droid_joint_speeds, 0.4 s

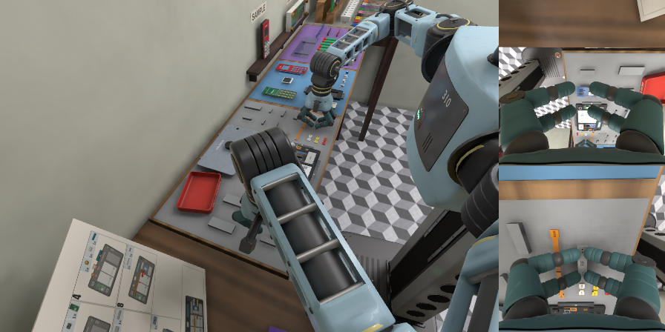R joints 77 76 -94 133 -103 80 65, 345 -253 3, 1 1 -100, -99 12 0, 3, tips 19 -9 108, 19 10 110, -19 10 110, -19 -9 109. L joints 86 74 -77 125 -80 93 45, 379 246 131, -2 -14 -99, 99 -12 0, 16, tips 19 16 109, 19 -16 109, -19 -16 109, -19 15 109. Torso joints 618. Base. Camera 318 499 586, 24 -64 -73, -95 -30 -5

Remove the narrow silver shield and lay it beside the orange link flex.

[-0.02, 0.00, -0.01, -0.01, -0.03, -0.02, 0.00, 1.00, 0.000, -0.010, 0.006, 0.000, 0.020, 0.013, 0.000, 0.020, 0.016, 0.000, -0.014, 0.007, 0.00, 0.00, 0.00, 0.00, 0.00, 0.00, 0.00, 0.86, 0.000, 0.000, 0.000, 0.000, 0.000, 0.000, 0.000, 0.000, 0.000, 0.000, 0.000, 0.000, 0.000, 0.000, 0.000, 0.000]
